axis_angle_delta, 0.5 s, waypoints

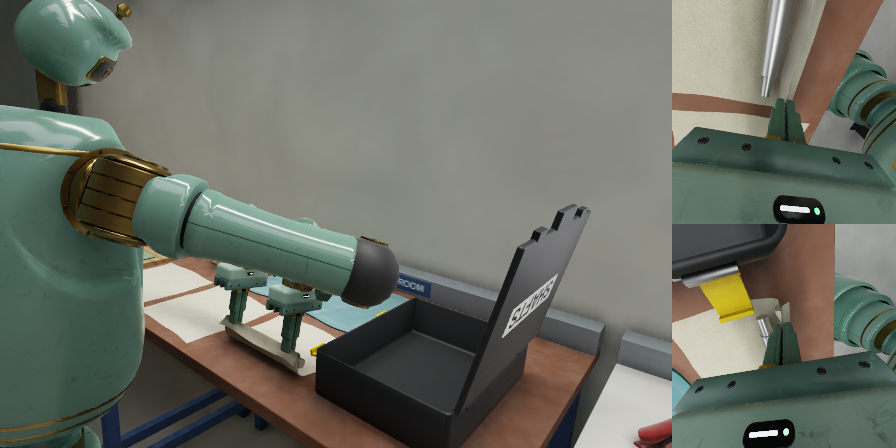R 372 -219 58, -19 0 -98, -98 0 19, 2. L 377 -47 57, -18 1 -98, -98 0 18, 2. Base. Camera -203 -805 509, 75 62 -24, 65 -76 4

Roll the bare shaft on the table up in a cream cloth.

right position: 2.8 0.0 -0.4; rotation: 0.01 1.00 0.01 6.6; gripper: 0.0
left position: 2.6 -0.1 -0.3; rotation: 0.03 1.00 -0.04 6.5; gripper: 0.0
